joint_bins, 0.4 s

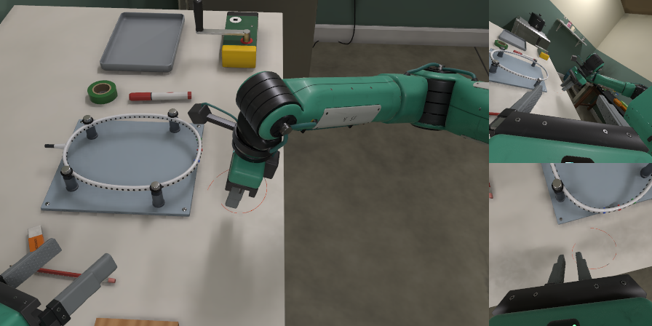R joints 65 23 -63 105 -121 101 37, 583 -40 837, 23 9 -97, 54 -84 4, 22. L joints 30 43 -11 98 -54 73 -34, 585 242 965, 11 -99 -7, -89 -13 44, 110. Torso joints 510. Camera 219 363 1467, 45 -53 -72, -76 -65 0

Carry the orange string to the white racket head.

144 123 101 94 168 128 122 51 128 128 128 128 128 128 128 255 128
